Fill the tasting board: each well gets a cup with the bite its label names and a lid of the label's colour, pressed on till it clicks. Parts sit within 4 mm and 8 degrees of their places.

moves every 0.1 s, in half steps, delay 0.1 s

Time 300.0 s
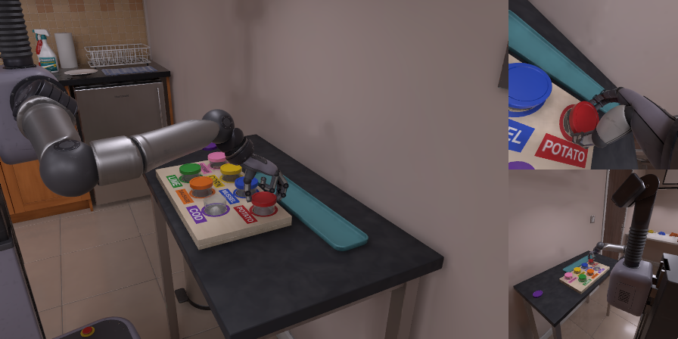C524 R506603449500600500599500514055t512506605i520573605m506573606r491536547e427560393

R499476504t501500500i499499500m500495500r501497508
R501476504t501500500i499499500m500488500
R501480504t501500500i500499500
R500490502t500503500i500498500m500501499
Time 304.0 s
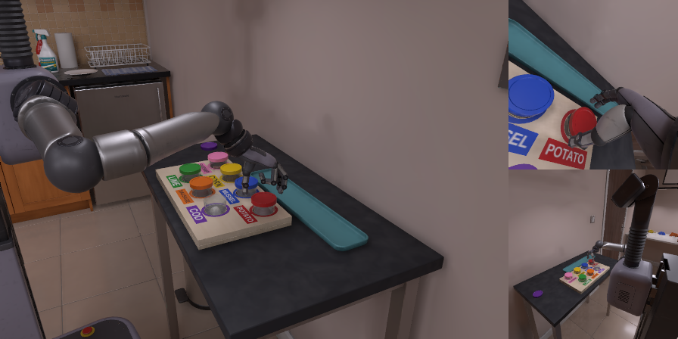C524 R504599453500600500599500514072t514497605i520582605m505583605r492534556e429558394

R450498635500494500500i500495501
R449500640500494500500i500497500m500496500
R447500640500494500500t500502500
R447500640500494500500i500499500
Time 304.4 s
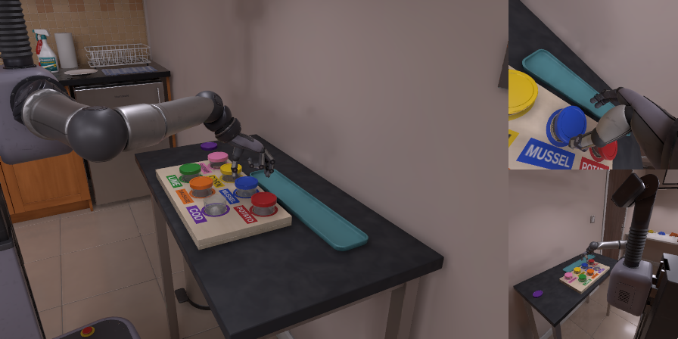C524 R497598473500600500599500517067t513500605i520579605m505579605r492534556e439547402

R447500640500494500500
R447500640500492500500
R445500640e550452625
R445500640502492502500e540462629
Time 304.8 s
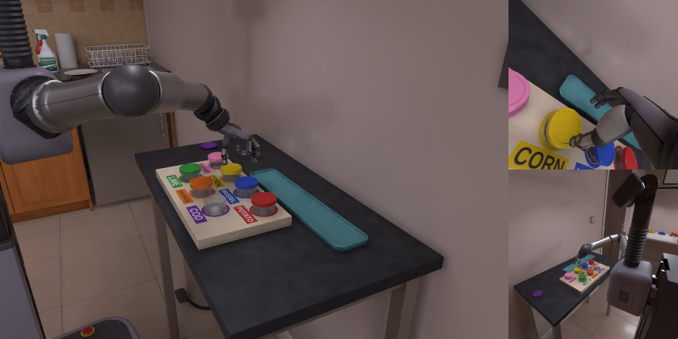C524 R490598492500600499598500520064t513501605i520578605m505578605r492534556e449533419

R447500640e531468635
R447498640502494500500e522474638
R447498640500494500500e513484638
R445498640500492500500
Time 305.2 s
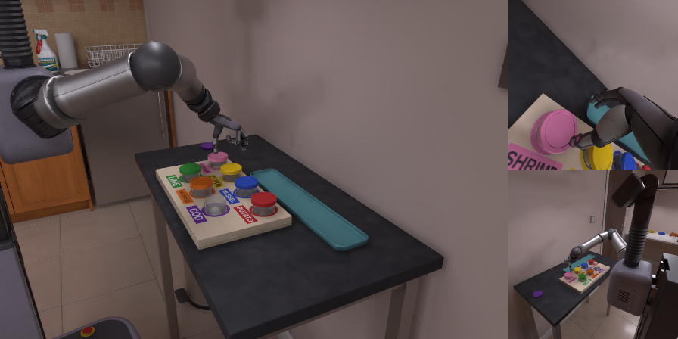C524 R481598517500600500597500524064t513501605i520578605m505578605r492534556e455527440

R444500638
R444500638502494500500
R445500640502494500500
R445500640502492500500
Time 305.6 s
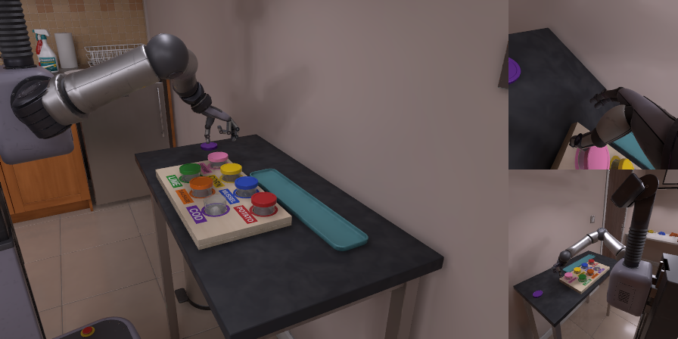C524 R473598539500600499596500527064t513501605i520578605m505578605r492534556e455526462

R446506638
R447520634500492500500
R450538623500494500500
R461556595500494500500
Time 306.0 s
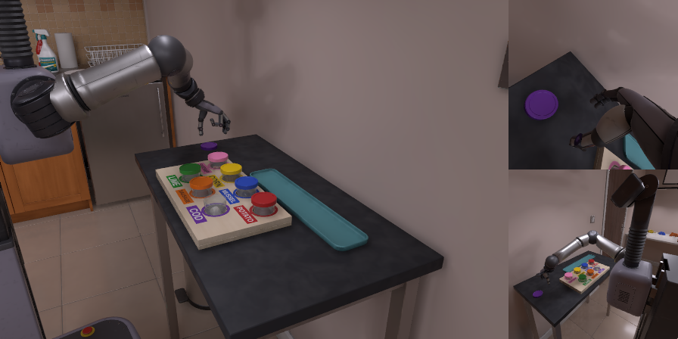C524 R465599561500600499595500530064t513501605i520578605m505578605r492534556e450529483

R475566562502496500500
R487556531
R494540511
hold
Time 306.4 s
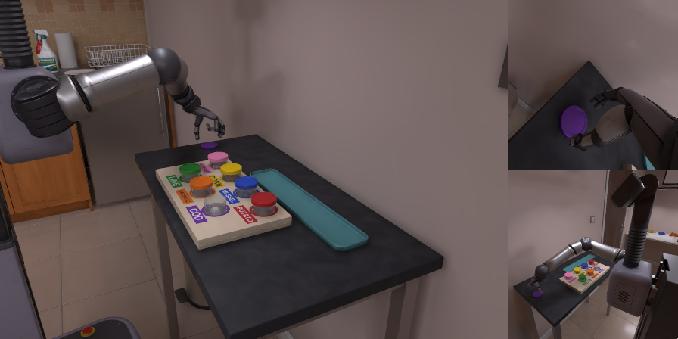C524 R460608574499600499594501533064t513501605i520578605m505578605r492534556e444537495

hold
R498502500
hold
hold
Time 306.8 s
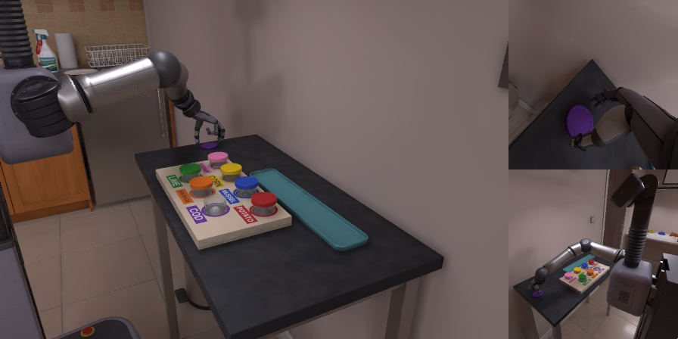C524 R460611574500600500594500533064t513501605i520578605m505578605r492534556e444538496

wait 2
R498500498
R498506498
R498510498
R498514498
R498514500
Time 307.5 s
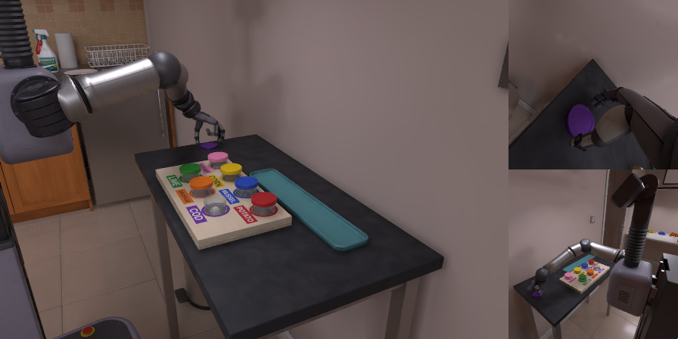C524 R460612574500600500594500533064t513501605i520578605m505578605r492534556e444539496

R498514500
R498514500t500504500i500494500m500495500
R498510498e504514499
R498508498t500504500i500494500m500495500
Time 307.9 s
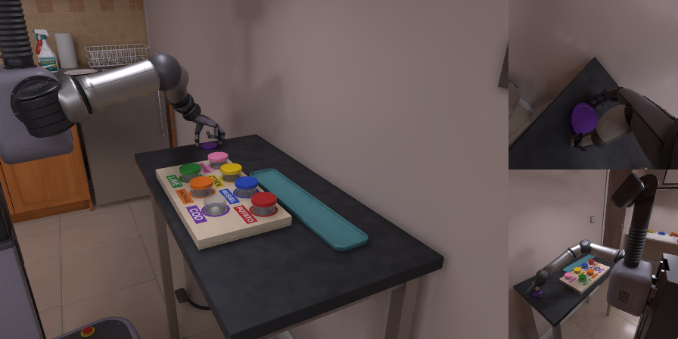C524 R460614574500600500594500533062t513502605i520577605m505577605r492534556e444540496

Rt500504500i500494500m500495500
Rt500499500i500499500m500495500
Rt500501500i500499500m500499500
R498500500t500507500i499498500m500499500r500500499
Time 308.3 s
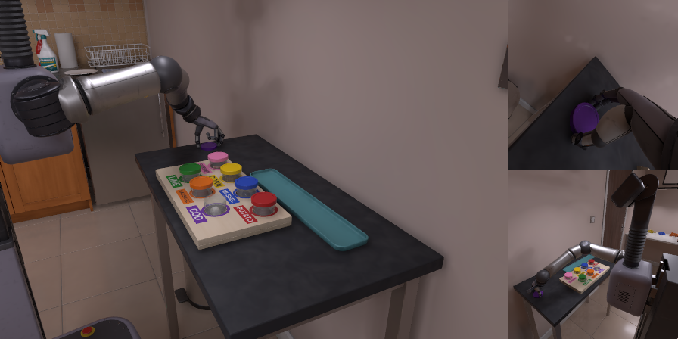C524 R460615574500600500594500533055t513504605i520571605m505572605r492534556e445542496

Rt500512500i499495500m500497500r500500497
Rt500513500i499494500m500496500
R500494500
R500474498t500512500i500493500m500494500r500500498
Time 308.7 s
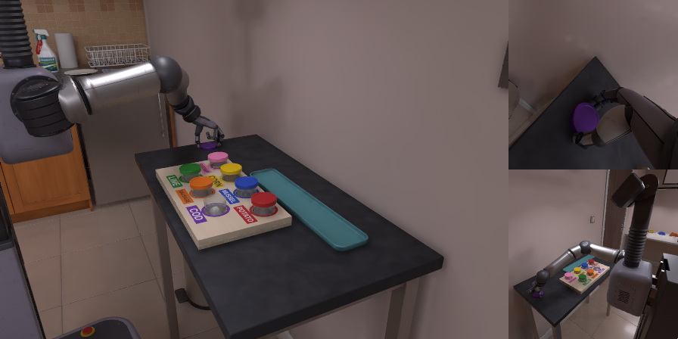C524 R460615574500600500594500533053t513505605i520571605m505572605r492534553e445542496

R501448492m500494499r500500498
R503420471r500500498
R506406444t501512499r500500498
R512414410
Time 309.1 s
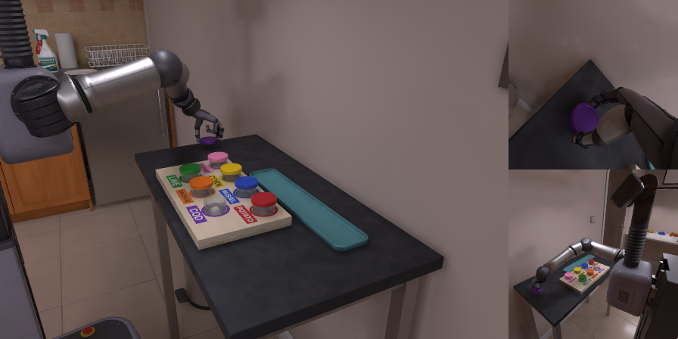C524 R460607572500600500594500533053t512505605i521570605m505571605r492534551e445538494

R516434387r499500498
R517458371
R517476363r500501498
R517488359
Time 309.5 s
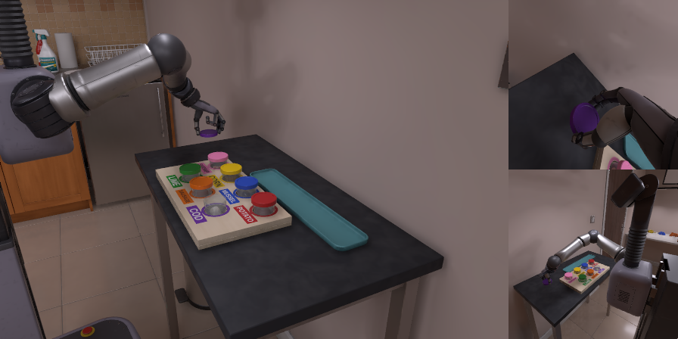C524 R463597554500600500594500533053t513505604i521570605m505571605r491534549e451527478

R519494358e521488362
R519498358e514498357
R519500358e504506355
R517500359e493514353
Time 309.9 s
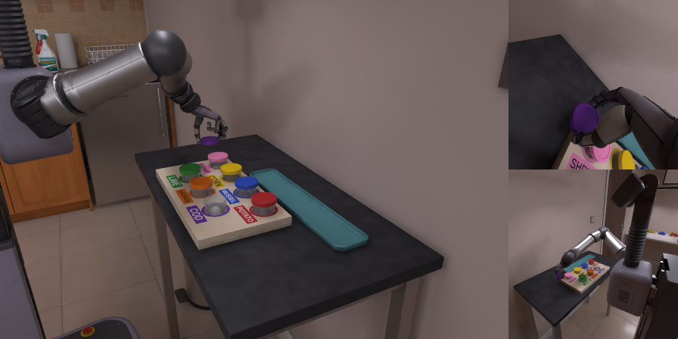C524 R467596532500600500594500533053t513505604i521570605m505571605r492535548e455524457

R517500359e482524347
R517498361e471536343
R517498361e456552341
R519498362e442572340
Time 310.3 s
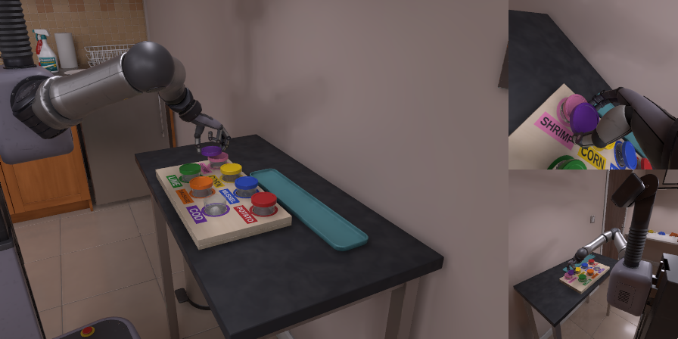C524 R470596509500600500594500533053t513505604i521570605m505571605r492535548e453527432

R524500363
R530500364
R532502366
R528502365
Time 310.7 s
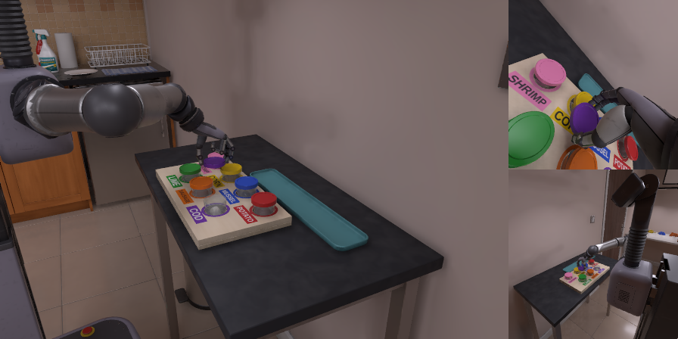C524 R474596487500600500594500533053t513505604i521570605m505571605r492535548e443540407

R522502364
R511502362
R504502365
R498504380
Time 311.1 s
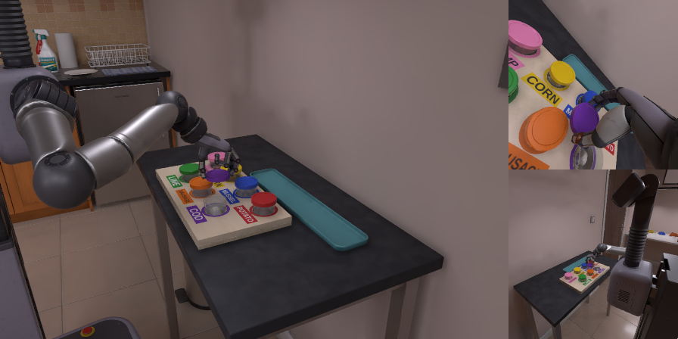C524 R478596465500600501594500533053t513505604i521570605m505571605r492535548e424565392

R499506405
R499512441
R501514471
hold
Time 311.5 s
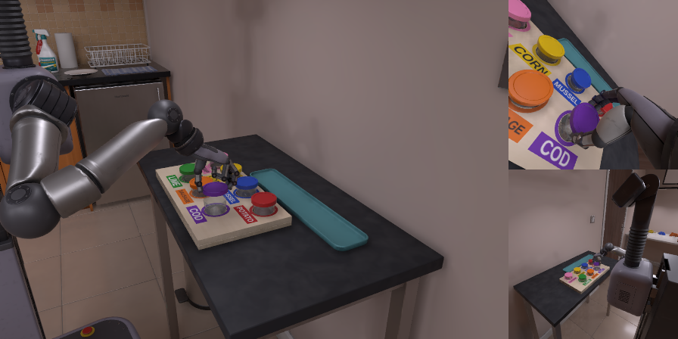C524 R478597451500600501594500533053t513505604i521570605m505571605r492535548e409577390

hold
Rt502513500i498493500r500501499
hold
hold
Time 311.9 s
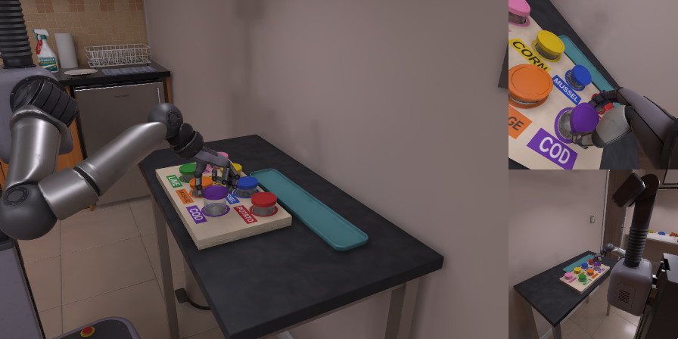C524 R478599450500600500594500533053t513505605i520570606m505571605r492536547e407578390

hold
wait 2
Rt499513499
R501498504
hold
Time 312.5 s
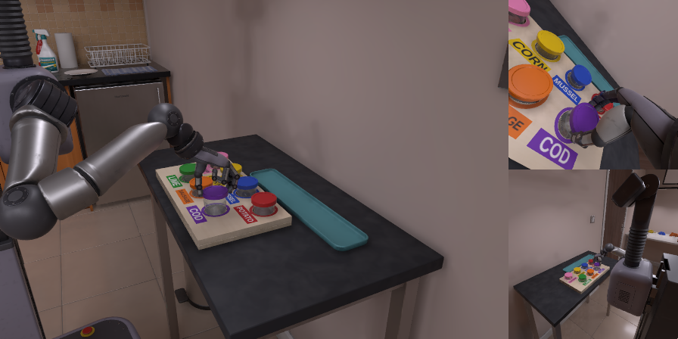C524 R478599450500600500594500533053t514505605i519571606m505571605r492536547e407578390

hold
R500500502
R500500502
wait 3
R498504502
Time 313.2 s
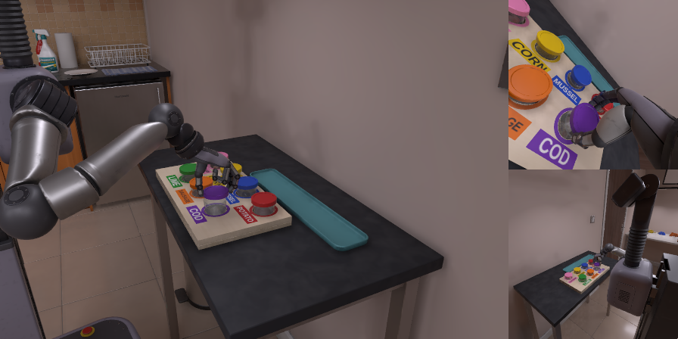C524 R478599450500600500594500533053t513505605i519571606m505571605r492536547e408578390

R496508503
R496512503
R496514503
R496516501
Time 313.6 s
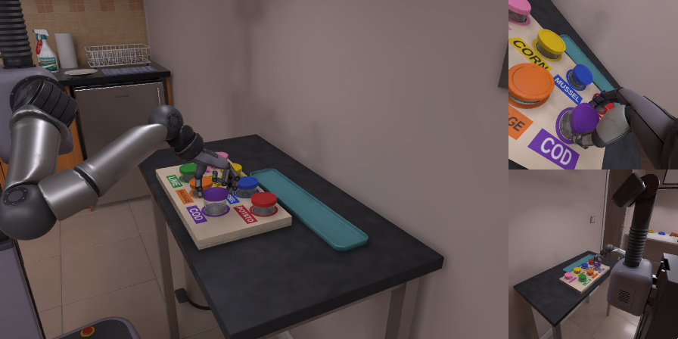C524 R478600450500600500594500533053t513505605i519571606m505571605r492536547e407578390

R496516501
R498516500
R498512502
R500508502
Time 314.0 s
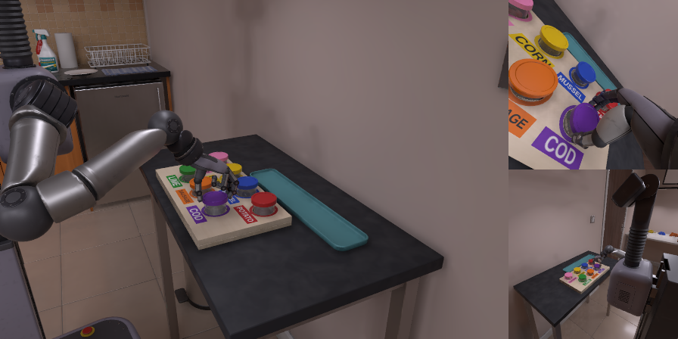C524 R478603450500600500594500533053t513505605i519571606m505571605r492536547e406579390

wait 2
R500500502t500511500i500494500m501495500
R500498502t500504500i500498500m500498500
R500496502t500499500i500501500m500501500
R500494502t500498500i500502500m500502500
R498484500t500497500i500503500m500503500
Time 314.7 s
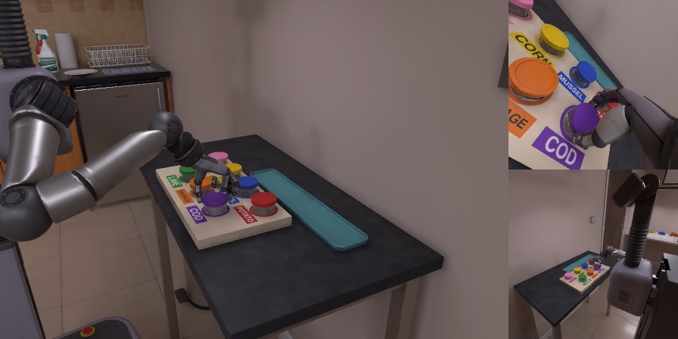C524 R478603450500600500594500533055t513504604i520571606m505572605r492536547e406579390

R498476498t500503500i500500499m500499500r500497509
R498476500t500508500i500497500m500496500r500498508
R500482500t500513500i500494500m500494499r500499504
Rt500505500i500493500m500494500r500500503
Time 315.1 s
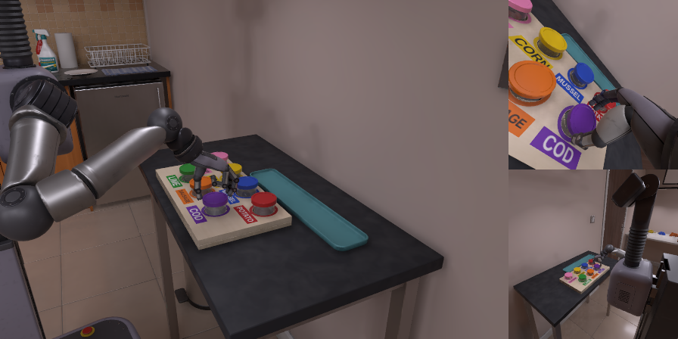C524 R478600450500600500594500533053t513506605i520572605m505572605r492534553e406578390

R500496502t500504500m500495500r500500502
R498500502t500503500i500495500m500496501
R498502502i500495500m500495500
R498504502t500504500m500495500
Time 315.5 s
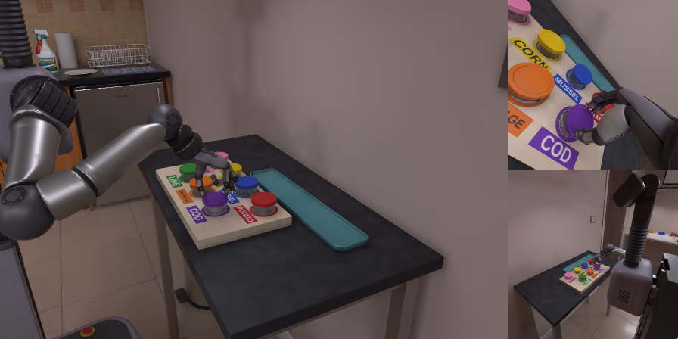C524 R478599450500600500594500533039t513513605i520565605m505565605r492534555e407578390

Rt500501500i500499500m500499500
R500504502t500506499i500497499m500497499r500500499
R500504502t500501500i500499500m500499500r500499500
Rt500505499i500497500m500497499r500500499
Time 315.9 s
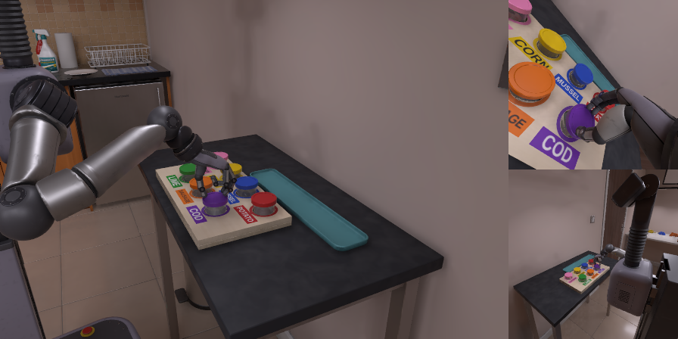C524 R478600450500600500594500533032t513517604i520561605m505562605r492534555e406578390

R498504502t500499500i500501500m501500500r500500501
Ri500501500
Rm500501501
hold
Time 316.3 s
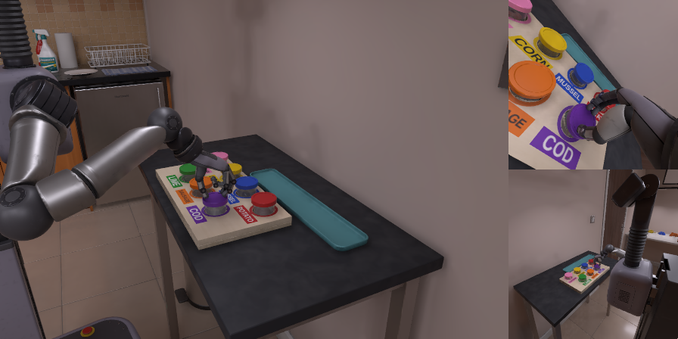C524 R478601450500600500594500533028t513519604i520559605m505560605r492534555e406578390

hold
R500508500r500500499
R500516500t500499501m500501500
R500522500
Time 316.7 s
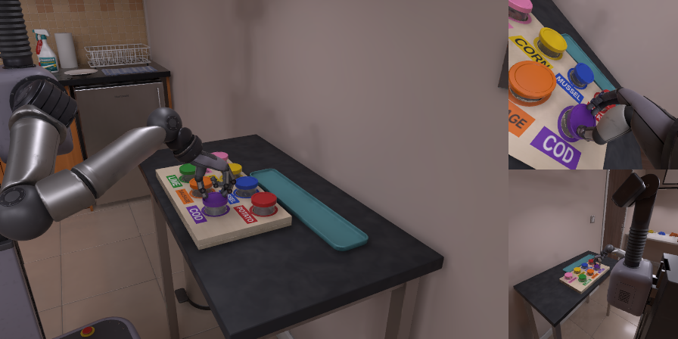C524 R478601450500600500594500533029t513518604i520560605m505560605r492534556e406578390

R500526500
R502526500
R502528500
Ri500501501m500502501
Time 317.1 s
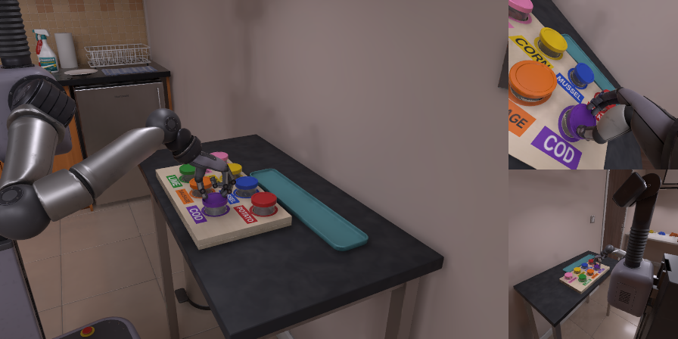C524 R477601450501600500594499533029t513518604i520560605m505560605r492534555e406578390

hold
Rt499499501
Rm501502501
Rt499499500
hold
R502526500
R500512500i500502500
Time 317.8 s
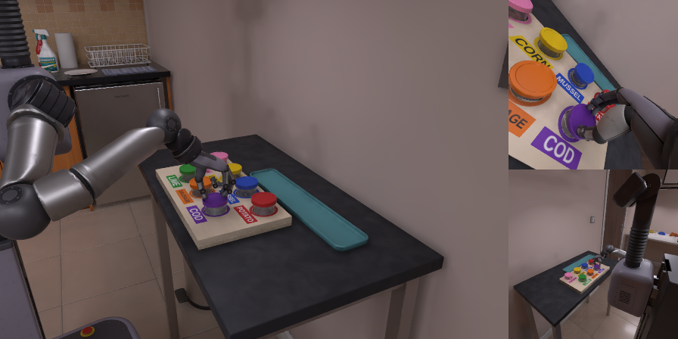C524 R477601450501600501594499533029t513518604i520560605m506560605r492534555e406578389

R500494500t499494500i500507500m500507501
R500474500t499484500i500517499m500517500
R500448500t499472499i500528498m500529499e517496503
R496412501t500472497i500524498m500529498
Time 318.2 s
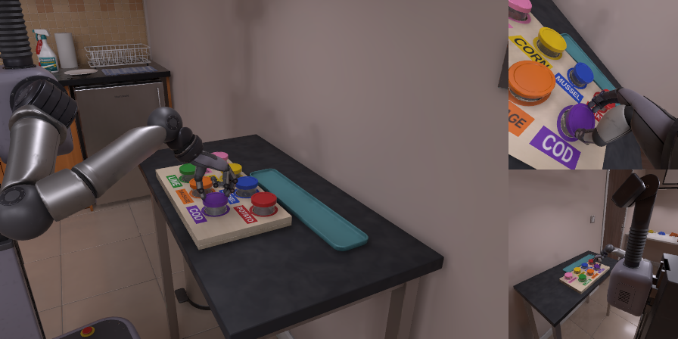C524 R478600450500600500594500533050t512508605i520572605m506572606r492534555e406578389

R487388498500498498500t501485498i500511500m500515499
R474400491i500503500m500503500
R463426485t501501501
R463458485m500498501
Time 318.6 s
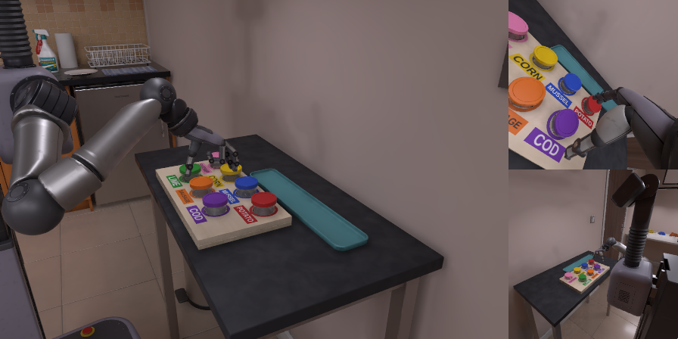C524 R476584449500600500594500534080t513488603i520589604m506591605r492534555e411576390

R470480489
R483492495t500501500
hold
hold
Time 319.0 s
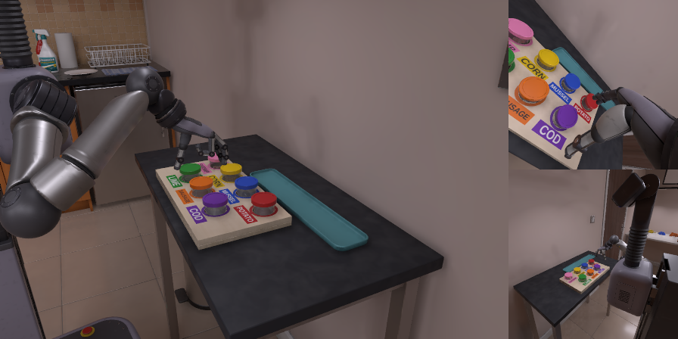C524 R471581447501600500594499534080t513489603i520589604m506590605r492534555e409577390

hold
hold
hold
hold
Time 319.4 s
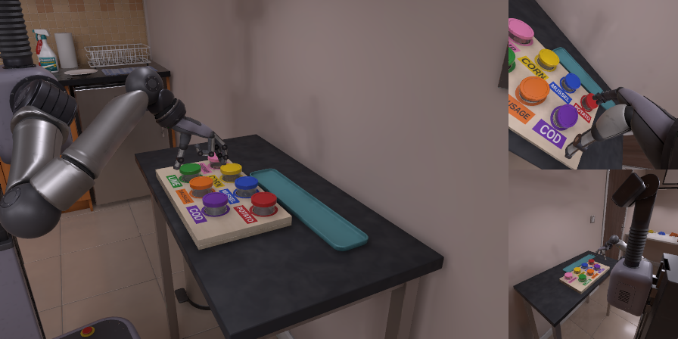C524 R471580447500600500594500534080t513490603i520589604m506590606r492534555e409577390

hold
hold
hold
hold
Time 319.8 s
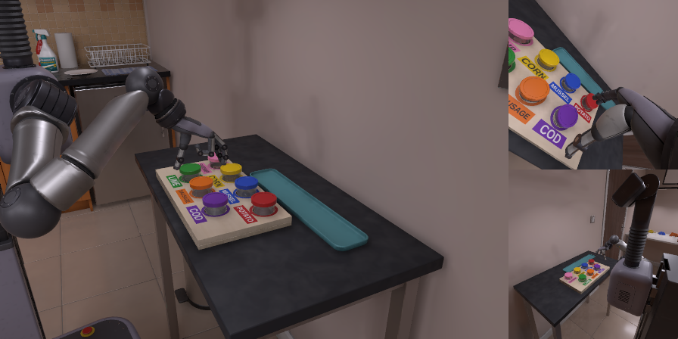C524 R471581447500600500594500534080t513490603i520589604m506590606r492534555e409577390

done
